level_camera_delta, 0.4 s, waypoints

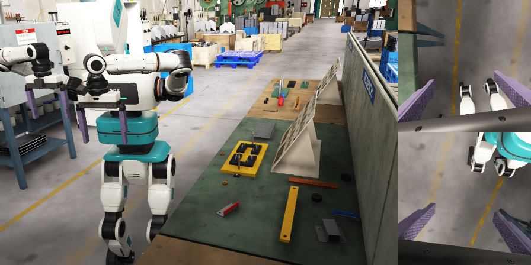R -616 399 1270, 0 100 0, 99 0 -13, 128. L -336 419 1039, 0 100 0, -99 0 13, 128. Base. Camera 668, -1 36 93, 100 3 0

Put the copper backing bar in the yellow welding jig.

R500500499 L501500500500500500500 B527502591
